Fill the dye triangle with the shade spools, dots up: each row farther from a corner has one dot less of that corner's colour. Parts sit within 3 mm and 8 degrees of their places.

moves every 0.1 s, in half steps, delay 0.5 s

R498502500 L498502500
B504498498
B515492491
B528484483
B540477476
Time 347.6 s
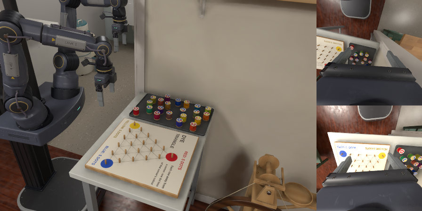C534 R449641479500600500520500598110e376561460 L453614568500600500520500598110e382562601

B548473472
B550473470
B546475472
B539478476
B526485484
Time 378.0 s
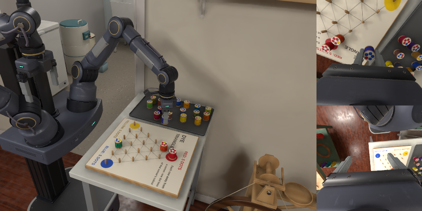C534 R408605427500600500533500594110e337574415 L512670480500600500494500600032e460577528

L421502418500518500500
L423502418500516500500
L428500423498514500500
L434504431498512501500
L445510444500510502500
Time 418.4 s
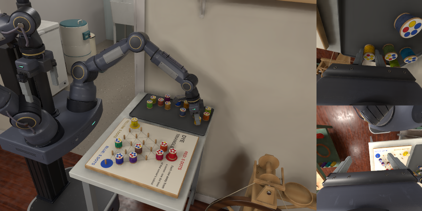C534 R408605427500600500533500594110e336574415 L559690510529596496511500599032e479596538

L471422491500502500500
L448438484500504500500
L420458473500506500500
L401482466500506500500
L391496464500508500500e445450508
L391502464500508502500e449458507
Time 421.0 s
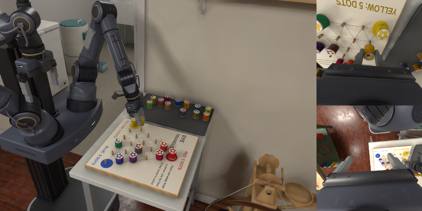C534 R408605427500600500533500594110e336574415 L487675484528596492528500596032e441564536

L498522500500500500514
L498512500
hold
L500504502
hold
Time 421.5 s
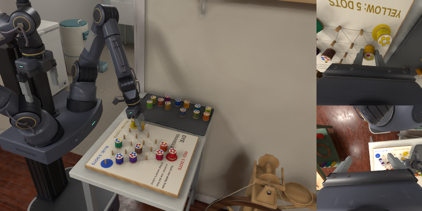C534 R408605427500600500533500594110e336574415 L487684484528596492528500596032e444566531

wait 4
L500488500
L500474502
L501456506500498500500
L502446517500494502500
L504454544501488506500
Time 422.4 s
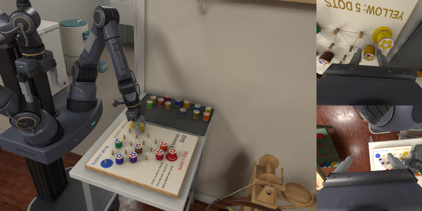C534 R408605427500600500533500594110e336574415 L487686484528596492528500596046e445567528

L507472574500482510500
L512490597499474512500
L513500610500468516500
L514502616500466518500
L513502612500464518500
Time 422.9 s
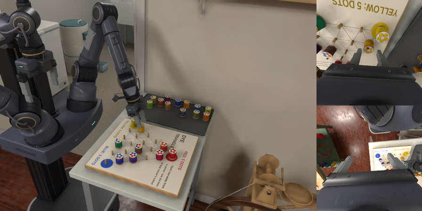C534 R408605427500600500533500594110e336574415 L487676487527596492525501597046e441564539

L513502612502464517500
L512504608502466517500
L512508599501472515500
L511514585499476512500
L507524567500482508500
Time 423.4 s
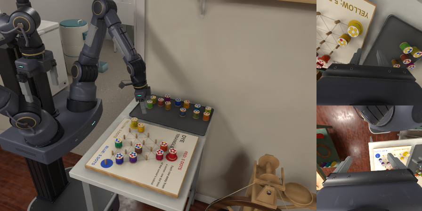C534 R408605427500600500533500594110e336574415 L490673510517599497503503600046e438563552

L505532550501488506500
L503532531501492502500
L503528515
L501518504
L500510502
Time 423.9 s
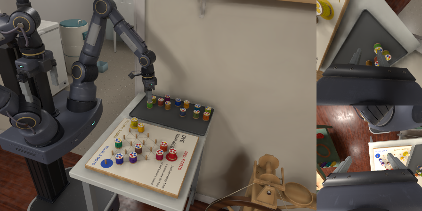C534 R408605427500600500533500594110e336574415 L493675539502600499472501596046e438564561

hold
hold
hold
L500514500
L500528500
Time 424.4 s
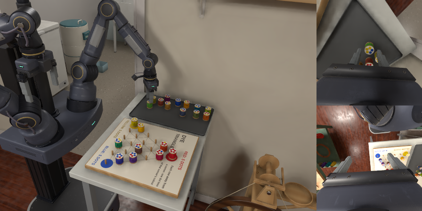C534 R408605427500600500533500594110e336574415 L494681545500600500468500595046e442566560

L498538500500500502500
L498540500500500502481
L498530500500500500500
L500516502
L500506502
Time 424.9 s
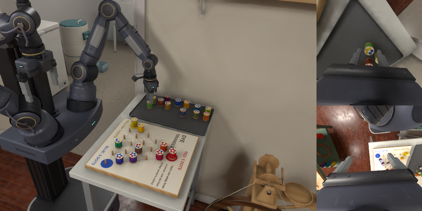C534 R408605427500600500533500594110e336574415 L494684545501600500468500595046e443566560

hold
hold
hold
L498504500500500500492
hold
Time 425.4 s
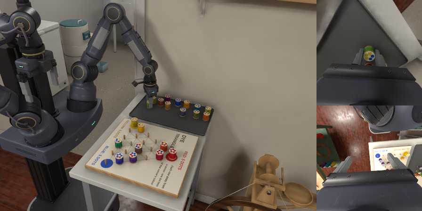C534 R408605427500600500533500594110e336574415 L494690545500600500468500595033e449569558

hold
L498490500
L498474500
L499448498
L497428493
L490424473500502500500
L483436451
L473460424500502500500
L465482403500504500500
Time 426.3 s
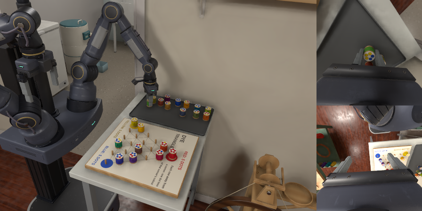C534 R408605427500600500533500594110e336574415 L493686545500600500468500595032e447568558

L461496394
L462502392500504502500
L460504390498504501500
L460502390498504500500
L460500390498504500500
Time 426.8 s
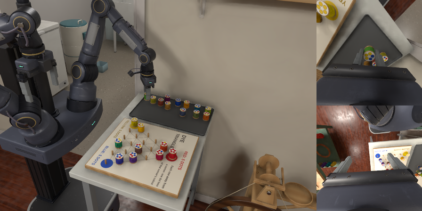C534 R408605427500600500533500594110e336574415 L489671532500600500469500595032e435563561

L462502392500504500500
L465502397500504500500
L467502406
L468502417498502500500
L473506430498502500500
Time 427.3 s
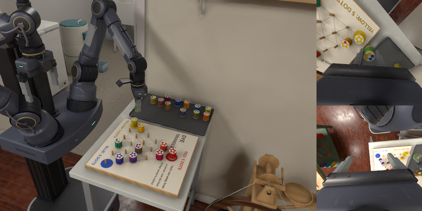C534 R408605427500600500533500594110e336574415 L479670503500600500473500596032e438563550

L478512444
L484518455500502500500
L488520471
L494522482
L497516493
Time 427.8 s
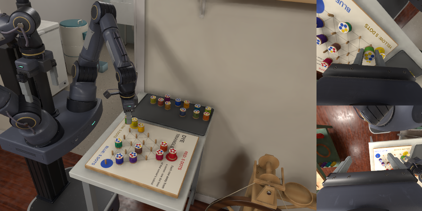C534 R408605427500600500533500594110e336574415 L470671477501600500476500597032e441565532

L500510500
hold
hold
hold
L498516501
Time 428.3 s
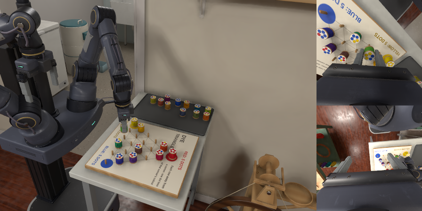C534 R408605427500600500533500594110e336574415 L467675469500600500476500597032e442567524

L498532501
L498542500
L500542500
L500534500
L500522502498500500514
L500512502
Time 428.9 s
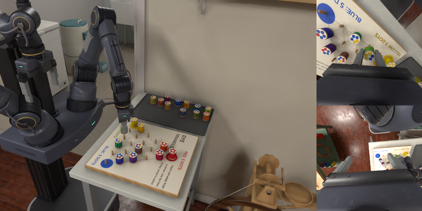C534 R408605427500600500533500594110e336574415 L467676469500600500476500597032e443567523

L500506502
hold
hold
hold
hold
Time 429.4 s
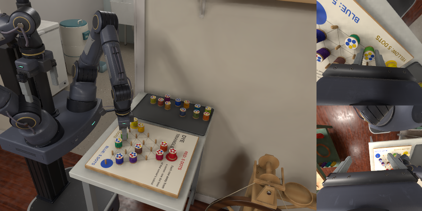C534 R408605427500600500533500594110e336574415 L467685469501600500476500597033e445570519

L500490500
L500474502
L501456504
L507448514500502500500
L524460537500504500500
L543476561500506502500
L557492581500510502500
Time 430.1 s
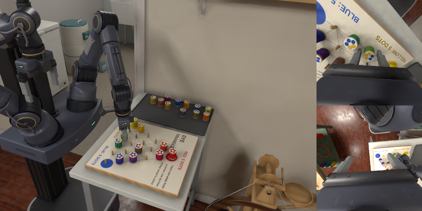C534 R408605427500600500533500594110e336574415 L467684469501600500476500597046e445569520

L563500591500512500500
L568502596502514499500
L568502596502514499500
L566502596500514500500
L566502596500514500500
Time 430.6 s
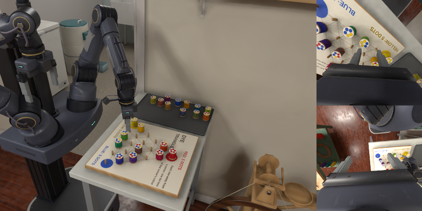C534 R408605427500600500533500594110e336574415 L474674478500600499480501598046e444566533

L566500596500514500500
L565500591500514500500
L566502594502514499500
L564504593502514499500
L563506591500512500500
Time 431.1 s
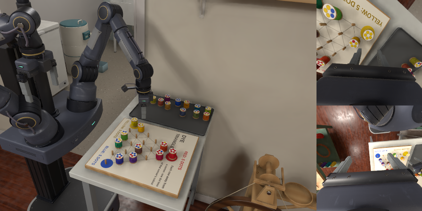C534 R408605427500600500533500594110e336574415 L489674501500600500491500600046e447566544

L560510586500510500500
L550520569500508500500
L537528554500506498500
L523532534500504498500
L510528517
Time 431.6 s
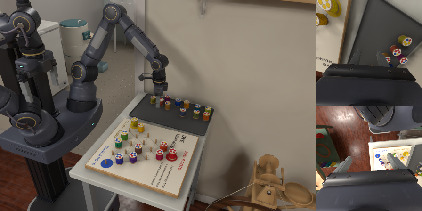C534 R408605427500600500533500594110e336574415 L508674528500600500505500600046e452570556

L503520505
L502510500
hold
hold
hold
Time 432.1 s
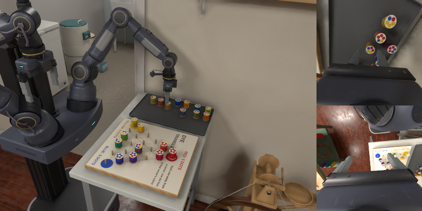C534 R408605427500600500533500594110e336574415 L518679543500600499511501599046e457574559

L498514500
L498528500
L498538501
L500538502500500500481
L500530500
L500518500
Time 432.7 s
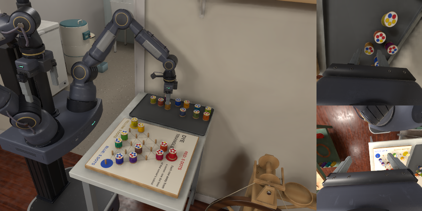C534 R408605427500600500533500594110e336574415 L519682543501600500511500599046e459576558

hold
hold
L498504501500500500492
hold
hold
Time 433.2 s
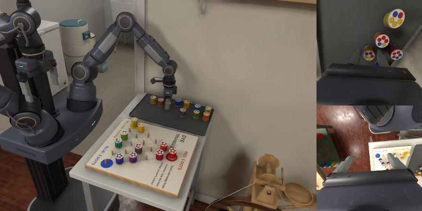C534 R408605427500600500533500594110e336574415 L519690543500600500511500599035e463579558

hold
L498492501
L498474500
L499446498
L497426493500502500500
L490422473500504500500
L481434448500506500500
L471462423502506500500e480484487
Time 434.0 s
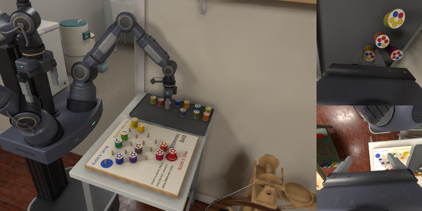C534 R408605427500600500533500594110e336574415 L519688543500600500511500599032e462578558

L465484405500508500500e491490477
L461496394500510502500e498494467
L460500392500510502500e503498462
L458502390500512500500
L461502394498512500500
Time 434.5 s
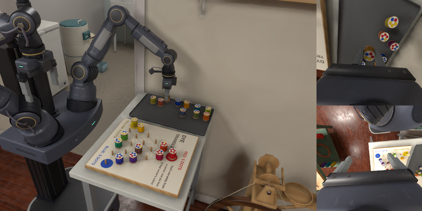C534 R408605427500600500533500594110e336574415 L517671536501600500514500599032e454572558

L460502390498512500500
L462502392500510500500
L462500392500510500500
L461502394498510500500
L462502399498508500500
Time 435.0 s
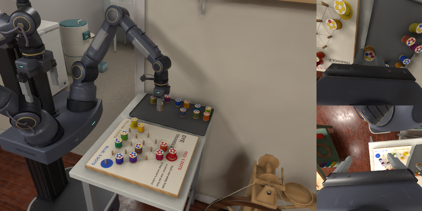C534 R408605427500600500533500594110e336574415 L505670505500600500524500597032e454571547

L463504405500508500500
L470508419500506500500
L476516435498504500500
L485522459498502500500
L490524479
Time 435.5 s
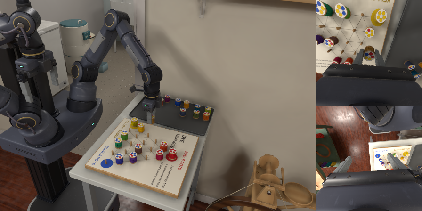C534 R408605427500600500533500594110e336574415 L496670479500600500532500595032e455572534

L496518491
L499512498
hold
hold
hold
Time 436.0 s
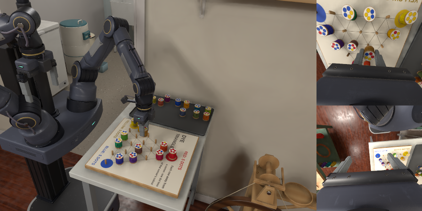C534 R408605427500600500533500594110e336574415 L490674462501600500536500593032e456576521

L500516502
L498532501
L498542501
L500542502
L500534502
L500522502500502500514
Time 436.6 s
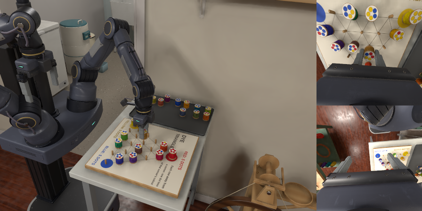C534 R408605427500600500533500594110e336574415 L490676461501600500536500593032e457578519

L500510502
L500506500
hold
hold
hold
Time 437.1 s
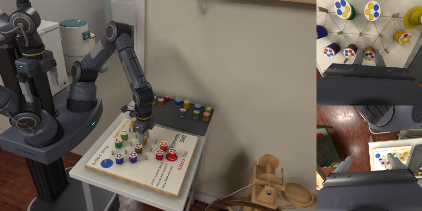C534 R408605427500600500533500594110e336574415 L490685461500600500536500593032e459581516

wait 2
L500488502
L500474502
L501456504
L507450514
L524458537500498500500
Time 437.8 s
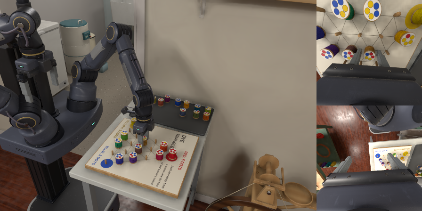C534 R408605427500600500533500594110e336574415 L490686461500600500537500593046e459581516

L544476560
L559490580500496500500
L566498587
L568502594502496500500
L568502594502496500500
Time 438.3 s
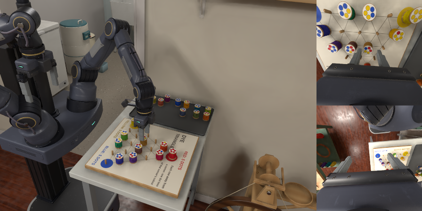C534 R408605427500600500533500594110e336574415 L491676463501600499537500593046e457578520

L568502594500496500500
L567500592500496500500
L567502592500496500500
L567502592500496500500
L564502587
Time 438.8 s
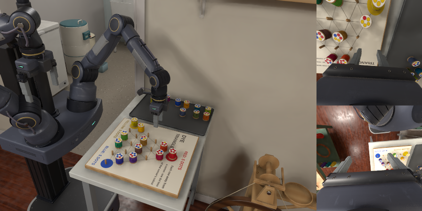C534 R408605427500600500533500594110e336574415 L507674484500600500534500594046e460576532

L561504582500496498500
L553508572
L547514564
L535520551500498500500
L526526537
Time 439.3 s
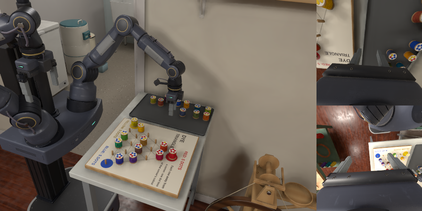C534 R408605427500600500533500594110e336574415 L527674511500600499530501595046e466580545

L515528522
L507526512
L501518504
L500510502
hold
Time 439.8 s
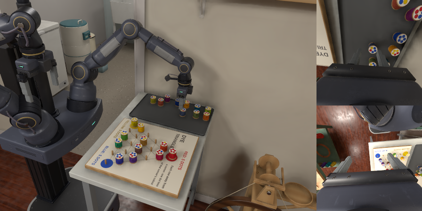C534 R408605427500600500533500594110e336574415 L538678526500600499528501596046e471586550

hold
hold
L500514500
L500528500
L498538501
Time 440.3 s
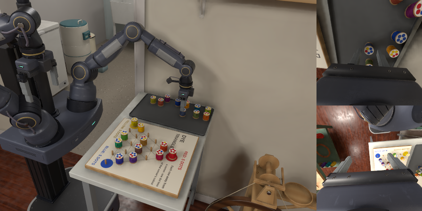C534 R408605427500600500533500594110e336574415 L539682528500600499528500596046e473588550

L498538500500500500481
L500528500
L500516500
hold
hold
hold
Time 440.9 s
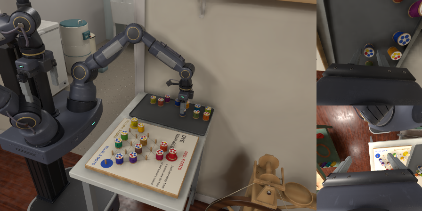C534 R408605427500600500533500594110e336574415 L539688528500600500528500596046e475591550

hold
L500502500500500500492
hold
hold
L498488500
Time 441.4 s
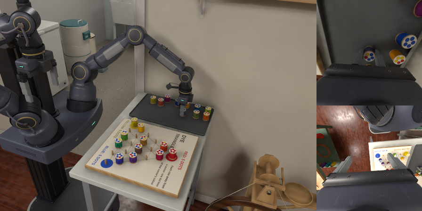C534 R408605427500600500533500594110e336574415 L539691528500600500528500596032e476592549

L498472500
L496446499
L493426494e475470509
L480422479e470464503
L464436461e466462494
L447462436500502500500e467464484
L432484420
L427498415502504500500
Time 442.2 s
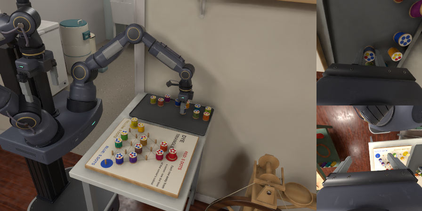C534 R408605427500600500533500594110e336574415 L539683528500600500528500596032e472587550

L426500413
L426502413500502502500
L426502413498502501500
L424500410498504500500
L424500410
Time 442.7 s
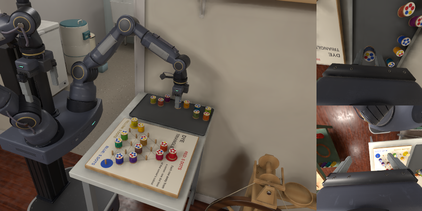C534 R408605427500600500533500594110e336574415 L529671515500600500529500596032e465580547

L424502410500504500500
L426502413
L426502413500504502500
L424500412
L427502415500502500500
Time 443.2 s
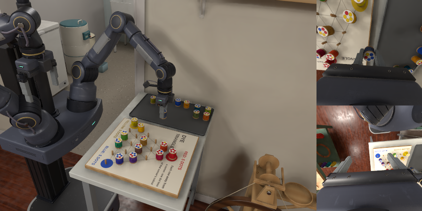C534 R408605427500600500533500594110e336574415 L510671492500600500532500595032e459575538

L431502418498502500500
L439502428498502500500
L447504436
L457510449500502500500
L466516461
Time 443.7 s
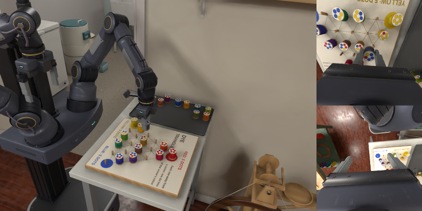C534 R408605427500600500533500594110e336574415 L488670465500600500535500594032e453574523

L475522476
L487522487
L495518495
hold
L500504502
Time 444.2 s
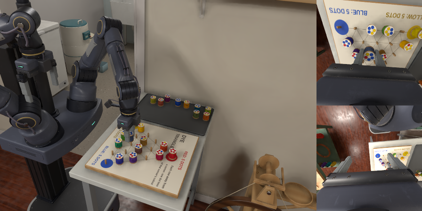C534 R408605427500600500533500594110e336574415 L475671449500600500536500593032e450575513

hold
hold
hold
L500516502
L500532502
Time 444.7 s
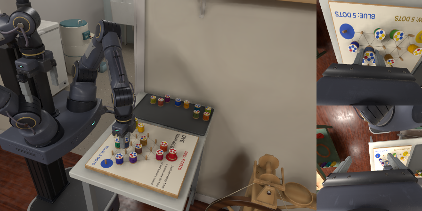C534 R408605427500600500533500594110e336574415 L472676445500600500536500593032e450577509

L500542502
L500542502
L500532502
L498522501500500500514
L498510500
L500506500
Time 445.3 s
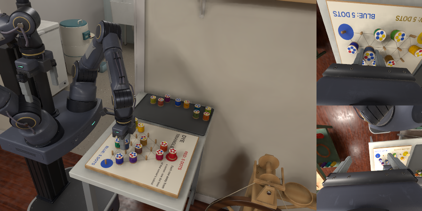C534 R408605427500600500533500594110e336574415 L472679445500600500536500593032e450578508

L500504500
hold
hold
hold
hold
